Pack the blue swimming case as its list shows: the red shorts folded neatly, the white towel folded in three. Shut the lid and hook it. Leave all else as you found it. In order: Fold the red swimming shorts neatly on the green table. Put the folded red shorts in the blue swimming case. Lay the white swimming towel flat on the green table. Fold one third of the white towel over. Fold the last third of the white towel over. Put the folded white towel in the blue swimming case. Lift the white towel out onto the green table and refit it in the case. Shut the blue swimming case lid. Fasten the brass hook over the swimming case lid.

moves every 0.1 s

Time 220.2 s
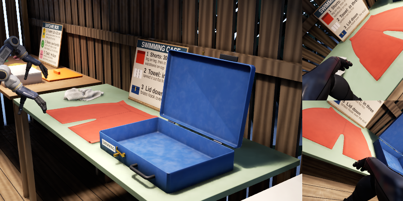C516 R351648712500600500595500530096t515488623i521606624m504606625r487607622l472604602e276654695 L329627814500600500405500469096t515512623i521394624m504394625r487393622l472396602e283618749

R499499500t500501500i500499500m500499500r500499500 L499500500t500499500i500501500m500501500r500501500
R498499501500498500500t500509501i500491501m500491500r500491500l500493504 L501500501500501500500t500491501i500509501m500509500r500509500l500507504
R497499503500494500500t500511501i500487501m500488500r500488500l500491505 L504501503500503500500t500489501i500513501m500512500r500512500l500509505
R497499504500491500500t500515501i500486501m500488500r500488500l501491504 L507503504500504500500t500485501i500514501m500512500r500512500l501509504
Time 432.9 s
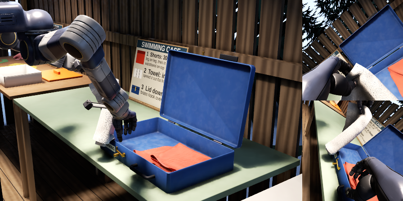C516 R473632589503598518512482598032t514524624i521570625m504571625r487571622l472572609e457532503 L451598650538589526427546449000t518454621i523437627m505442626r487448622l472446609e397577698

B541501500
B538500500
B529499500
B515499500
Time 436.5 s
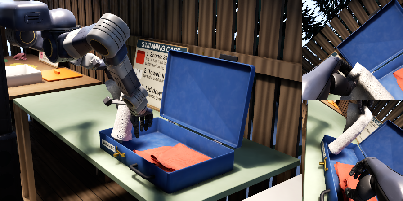C516 R487633598502598517512483598032t514524624i521570625m504571625r487571622l472572609e470532512 L466598659537589526427545449000t518454621i522437627m505442626r487448622l472446609e411577707

hold
hold
hold
hold
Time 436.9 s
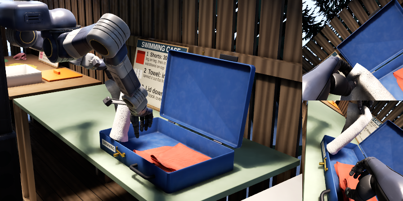C516 R487633598502598517512483598032t514524624i521570625m504571625r487571622l472572609e470532512 L466598659537589526427545449000t518454621i523437627m505442626r487448622l472446609e411577707

hold
hold
hold
hold
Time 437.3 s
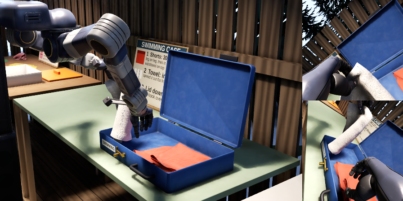C516 R487633598502598517512483598032t514524624i521570625m504571625r487571622l472572609e470532512 L466598659537589526427545449000t518454621i523437627m505442626r487448622l472446609e411577707

hold
hold
hold
hold
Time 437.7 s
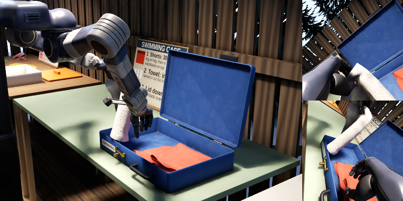C516 R487633598502598517512483598032t514524624i521570625m504571625r487571622l472572609e470532512 L466598659537589526427545449000t518454621i523437627m505442626r487448622l472446609e411577707

hold
hold
hold
hold
